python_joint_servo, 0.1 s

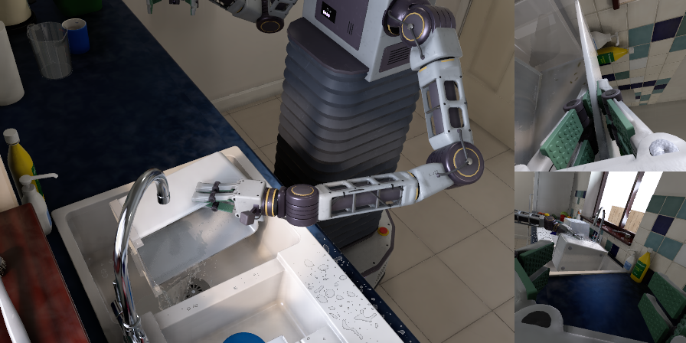R joints -5 29 28 123 -73 73 -50, 494 -293 447, 50 86 -7, 87 -50 0, 112. L joints 16 52 -20 93 124 -31 -158, 695 293 303, 71 -69 -14, 15 -5 99, 6. Torso joints 412. Camera 1077 1066 1214, -41 -59 -69, -85 52 5
right.servo_j([-0.091, 0.503, 0.487, 2.144, -1.266, 1.283, -0.879])
right.gripper.move(0.112)
left.servo_j([0.285, 0.899, -0.342, 1.619, 2.161, -0.549, -2.757])
left.gripper.move(0.006)
torso.move(0.412)

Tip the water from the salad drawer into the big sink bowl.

right.servo_j([-0.089, 0.504, 0.488, 2.145, -1.266, 1.282, -0.875])
left.servo_j([0.232, 0.816, -0.243, 1.588, 2.190, -0.595, -2.780])
left.gripper.move(0.000)
torso.move(0.410)
